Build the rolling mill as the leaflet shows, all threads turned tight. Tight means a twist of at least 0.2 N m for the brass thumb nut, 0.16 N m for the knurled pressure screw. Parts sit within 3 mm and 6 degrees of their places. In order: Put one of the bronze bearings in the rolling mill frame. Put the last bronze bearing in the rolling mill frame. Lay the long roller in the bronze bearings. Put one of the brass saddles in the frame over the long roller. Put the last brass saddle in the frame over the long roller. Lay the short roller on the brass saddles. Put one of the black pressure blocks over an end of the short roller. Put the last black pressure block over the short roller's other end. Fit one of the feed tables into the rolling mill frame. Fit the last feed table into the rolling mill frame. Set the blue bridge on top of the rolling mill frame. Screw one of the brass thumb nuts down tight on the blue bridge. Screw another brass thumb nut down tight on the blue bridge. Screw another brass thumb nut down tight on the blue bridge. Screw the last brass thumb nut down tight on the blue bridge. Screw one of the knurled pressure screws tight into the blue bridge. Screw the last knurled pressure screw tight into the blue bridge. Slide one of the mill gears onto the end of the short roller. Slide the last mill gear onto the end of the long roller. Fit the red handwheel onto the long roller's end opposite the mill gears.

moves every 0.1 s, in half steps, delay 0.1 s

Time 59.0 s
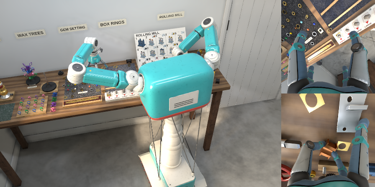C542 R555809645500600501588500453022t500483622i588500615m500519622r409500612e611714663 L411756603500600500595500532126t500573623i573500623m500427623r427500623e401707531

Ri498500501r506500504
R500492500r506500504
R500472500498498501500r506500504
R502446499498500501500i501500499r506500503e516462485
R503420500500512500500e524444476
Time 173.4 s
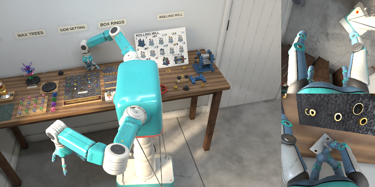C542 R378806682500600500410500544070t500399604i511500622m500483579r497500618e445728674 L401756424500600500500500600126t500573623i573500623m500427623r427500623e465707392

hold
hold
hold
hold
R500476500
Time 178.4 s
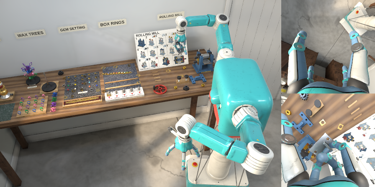C542 R565756659500600500468500595070t500399604i512500623m500483579r498500618e636712670 L540756426500600500509500600126t500573623i573500623m500427623r427500623e600707387

B446501487
B450501488
B454501489
B459500490
B465500491
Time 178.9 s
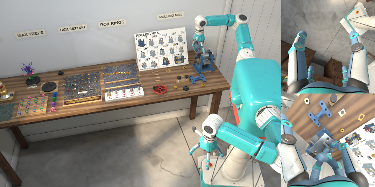C542 R597756658500600500470500595070t500399604i512500623m500483579r498500618e668712667 L566756425500600500511500599126t500573623i573500623m500427623r427500623e626707385

B470500490
B475501490
B482500491
B488500494
B493500495
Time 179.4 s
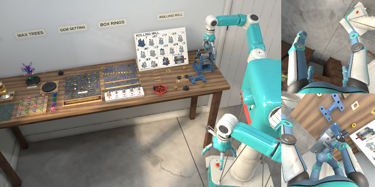C542 R614756657500600500472500596070t500399604i512500623m500483579r498500618e685712665 L580756425500600500513500599126t500573623i573500623m500427623r427500623e639707384

hold
hold
hold
hold
hold
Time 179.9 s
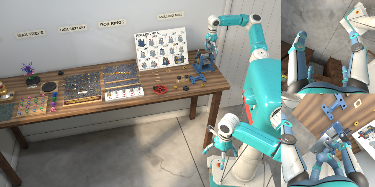C542 R616756657500600500473500596070t500399604i512500623m500483579r498500618e688712664 L580756425500600500514500599126t500573623i573500623m500427623r427500623e639707384

hold
R495498519500502500500
R488500543500504500500
R479510564500506500500
R475524578500508500500
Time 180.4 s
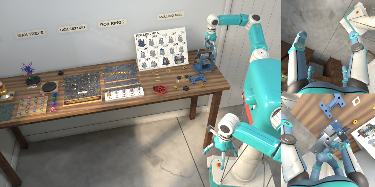C542 R615756661500600500474500597070t500399604i512500623m500483579r498500618e687712665 L580756425500600500514500599126t500573623i573500623m500427623r427500623e639707384

R473532582501508502500
R475536578501508502500
R481534560501506502500
R488528537501504502500
R495514516
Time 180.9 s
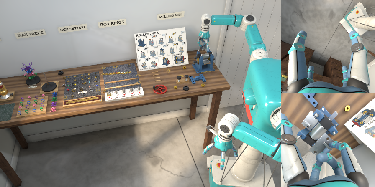C542 R608765681500600499481501598070t500399604i512500623m500483579r498500618e679714666 L580756425500600500514500599126t500573623i573500623m500427623r427500623e639707384

hold
hold
hold
hold
hold
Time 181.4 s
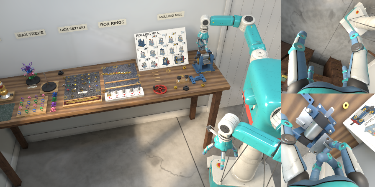C542 R607767684499600500481500598070t500399604i512500623m500483579r498500618e678715666 L580756425500600500514500599126t500573623i573500623m500427623r427500623e639707384

hold
hold
R502496499
hold
hold
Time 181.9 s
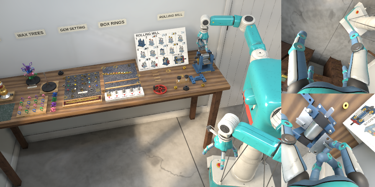C542 R607767683499600500481500598070t500399604i512500623m500483579r498500618e678715666 L580756425500600500514500599126t500573623i573500623m500427623r427500623e639707384

R501496502
hold
R503500500498500507500
R506504501495500516500
R510508503492502526500
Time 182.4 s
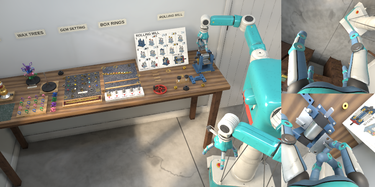C542 R607767684497600499481500598070t500399604i512500623m500483579r498500618e679715666 L580756425500600500514500599126t500573623i573500623m500427623r427500623e639707384

R511512504492502529500
R508518504494500522500
R505526504497500512500
R501538502
R501546502
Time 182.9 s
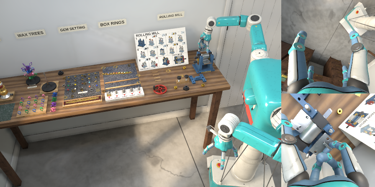C542 R609772684478597494482502598070t500399604i512500623m500483579r498500618e689713665 L580756425500600500514500599126t500573623i573500623m500427623r427500623e639707384

R503546498
R502538493
R502528496
R502520499
hold
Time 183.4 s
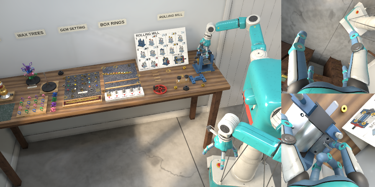C542 R609783684477597494482502598070t500399604i512500623m500483579r498500618e688714665 L580756425500600500514500599126t500573623i573500623m500427623r427500623e639707384

R502500499
hold
hold
Ri501500499r497500503
Ri507500500r486500504
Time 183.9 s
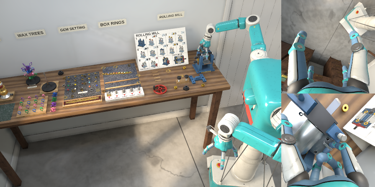C542 R609785684477597494482502598070t500399604i512500623m500483579r498500618e688715665 L580756425500600500514500599126t500573623i573500623m500427623r427500623e639707384

Ri509500499r487500503
Ri509500499r488500501
R500498500i501500500r491500502
Ri497500501r497500502
Ri495500501r500500502
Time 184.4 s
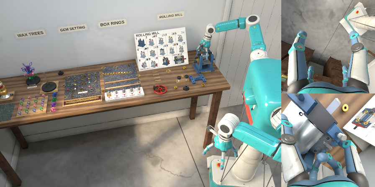C542 R609785684477597494482502598070t500399604i520500622m500483579r484500621e688715665 L580756425500600500514500599126t500573623i573500623m500427623r427500623e639707384

Ri496500501r502500503
Rr503500502
Rr502500503
Rr500500502
Rr496500502
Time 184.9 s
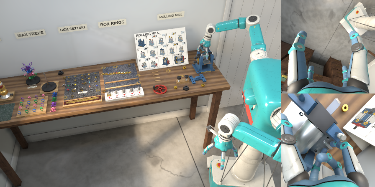C542 R609785684477597494482502598070t500399604i516500623m500483579r488500624e688715665 L580756425500600500514500599126t500573623i573500623m500427623r427500623e639707384

R500498500r493500501
R500478503r490500500
R501454504r490500499
R501432502r496500499
R502422499r502500500
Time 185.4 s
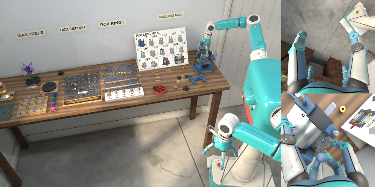C542 R609778684477597494482502598070t500399604i515500623m500483579r480500623e688714665 L580756425500600500514500599126t500573623i573500623m500427623r427500623e639707384

R500430497r505500500
R502448496
R502472499
R500490500
R500498500
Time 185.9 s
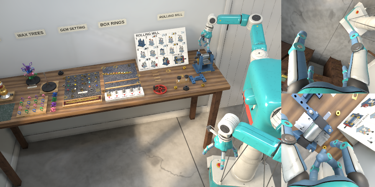C542 R609765684477597494482502598070t500399604i515500623m500483579r484500623e690713664 L580756425500600500514500599126t500573623i573500623m500427623r427500623e639707384

hold
hold
hold
hold
hold
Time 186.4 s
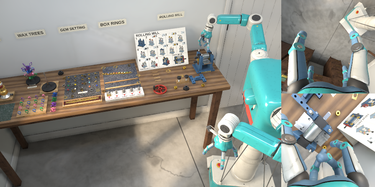C542 R609765684477597494482502598070t500399604i515500623m500483579r485500623e690713664 L580756425500600500514500599126t500573623i573500623m500427623r427500623e639707384

hold
Rt500522515i530500500m500524532r470500500
Rt500548520m500558543
Rt500550516i526500499m500555537
Rt500534505m500546517
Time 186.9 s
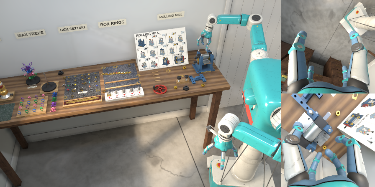C542 R609765684477597494482502598067t500431622i538500624m500511615r462500624e690713664 L580756425500600500514500599126t500573623i573500623m500427623r427500623e639707384

R501486494t500515500m500524504
R495462484500500497500
R489448460501500494500r499500500
R482448431501500494500
R477462412502500493500
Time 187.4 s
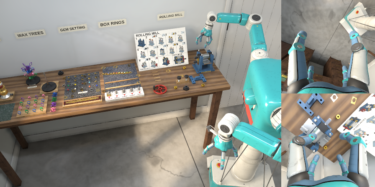C542 R607758678480598495482502598077t500454623i546500623m500545623r455500623e689712664 L580756425500600500514500599126t500573623i573500623m500427623r427500623e639707384

R474482401503500490500
R473504400501500489500
R473522400501498489500
R476540407503498490500e447502501
R481558416503500490500
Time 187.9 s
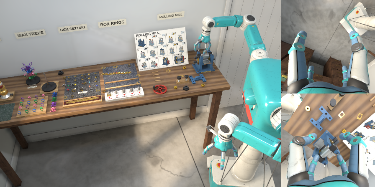C542 R600758651489599497481501598077t500454623i546500623m500545623r455500623e678713665 L580756425500600500514500599126t500573623i573500623m500427623r427500623e639707384

R483572429503500490500
R487588444501500489500
R489594460501500492500
R494598472501500494500
R499590483501500494500
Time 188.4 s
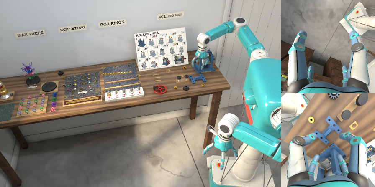C542 R596781636498600500482500598077t500454623i546500623m500545623r455500623e664717665 L580756425500600500514500599126t500573623i573500623m500427623r427500623e639707384

R501570492e475516497
R500542497502500499500e486508498
R500514500
hold
hold
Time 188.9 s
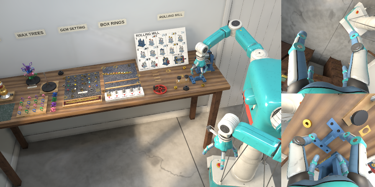C542 R595794634500600500482500598077t500454623i546500623m500545623r455500623e658722665 L580756425500600500514500599126t500573623i573500623m500427623r427500623e639707384

hold
hold
hold
hold
hold
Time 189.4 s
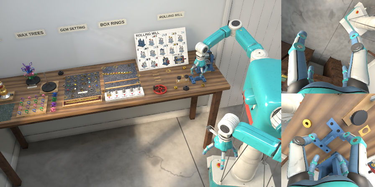C542 R595794634500600500482500598077t500454623i546500623m500545623r455500623e658722665 L580756425500600500514500599126t500573623i573500623m500427623r427500623e639707384

hold
R498522501t500505500i495500500m500495500r505500500
R497544502
R498552501t500505500i495500500m500495500r505500500
R500544500t500505500i495500500m500495500r505500500
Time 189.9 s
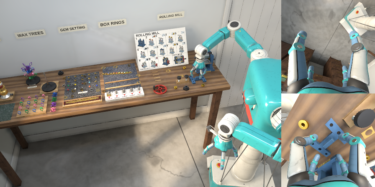C542 R595800635500600500482500598070t500458623i542500623m500542623r458500623e657724665 L580756425500600500514500599126t500573623i573500623m500427623r427500623e639707384

R502526499t500505500i495500500m500495500r505500500
Rt500505500i495500500m500495500r505500500
R501498502t500505500i495500500m500495500r505500500
Rt500506500i495500500m500494500r505500500
Rt500506500i495500500m500494500r505500500
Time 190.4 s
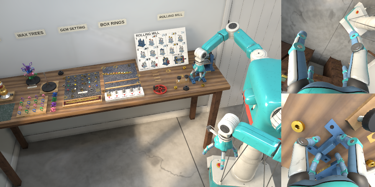C542 R595805635500600500482500598056t500466623i536500623m500535623r465500623e655727665 L580756425500600500514500599126t500573623i573500623m500427623r427500623e639707384

Rt500506500i495500500m500494500r505500500
Rt500506500i495500500m500494500r505500500
Rt500506500i495500500m500494500r505500500
Rt500506500i495500500m500494500r505500500
Rt500506500i495500500m500494500r505500500
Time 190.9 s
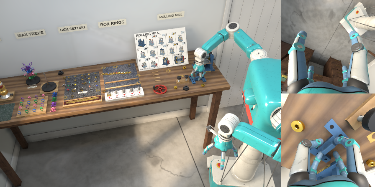C542 R595805635500600500482500598038t500475623i529500623m500527623r472500623e655727665 L580756425500600500514500599126t500573623i573500623m500427623r427500623e639707384

Rt500506500i495500500m500494500r505500500
Rt500506500i495500500m500494500r506500500
Rt500506500i499500500m500494500r501500500
Rt500506499m500494499r500500499
Rt500506500m500494500
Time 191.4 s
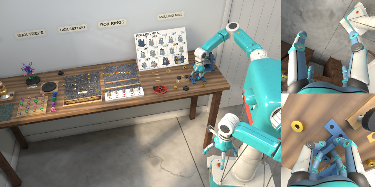C542 R595805635500600500482500598021t500484623i526500624m500518624r474500624e655726665 L580756425500600500514500599126t500573623i573500623m500427623r427500623e639707384

Rt500505500i500500499m500494500
Rt500505500m500495500
Rt500500499m500494500
Rt500505497i493500498m500492496r507500498
Rt500516490i478500490m500478486r522500490
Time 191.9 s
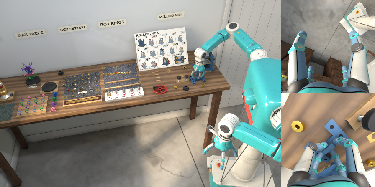C542 R595805635500600500482500598011t500488624i526500623m500513624r474500623e655726665 L580756425500600500514500599126t500573623i573500623m500427623r427500623e639707384

Rt500525483i466500480m500468473r534500480
Rt500527480i464500476m500465469r537500476
Rt500526481m500466470
hold
Rr535500477
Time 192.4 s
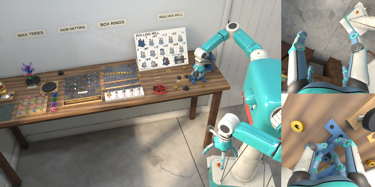C542 R595805635500600500482500598007t500490623i523500622m500511623r476500622e655727665 L580756425500600500514500599126t500573623i573500623m500427623r427500623e639707384

hold
hold
R500468500
R500438500
R504408499498500501500
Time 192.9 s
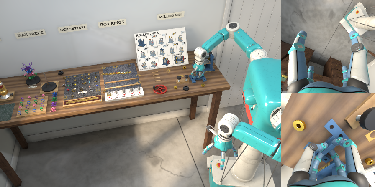C542 R594802635500600500482500598007t500490623i523500622m500511623r476500622e656726665 L580756426500600500514500599126t500573623i573500623m500427623r427500623e639707384

R514390499
R531386504
R546394507
R560402512
R563406517
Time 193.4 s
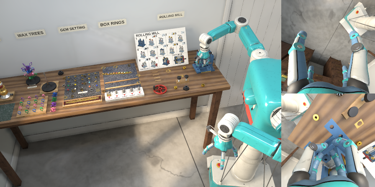C542 R602775636500600500482500598007t500490623i523500622m500511623r476500622e666717666 L580756425500600500514500599126t500573623i573500623m500427623r427500623e639707384

R565410525
R563412532
R552416548
R538420565502500499500
R514432580
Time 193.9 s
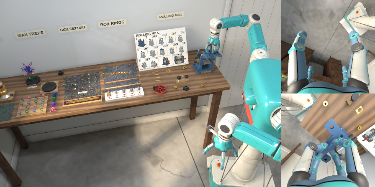C542 R618753645500600500482500598007t500490623i523500622m500511623r476500622e686711664 L580756425500600500514500599126t500573623i573500623m500427623r427500623e639707384

R492452590
R473486592
R465516585
R474538558
R488544527
